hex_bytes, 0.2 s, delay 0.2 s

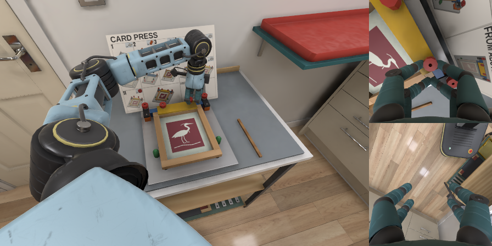R 428 381 -117, -1 100 0, -78 0 63, 70, tips 19 -43 131, 19 43 131, -19 43 131, -19 -43 131. L 38 449 498, 0 100 0, 27 0 96, 19, tips 19 17 130, 19 -18 130, -19 -5 126, -19 6 126. Base. Head 46 50. Camera 533, 0 77 64, 100 0 0

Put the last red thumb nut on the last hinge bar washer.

8008008008008008005FC8008008008008008008008008008008008008087A18007FF7FFD50F68800800800800800800800800800800800800800800800800800
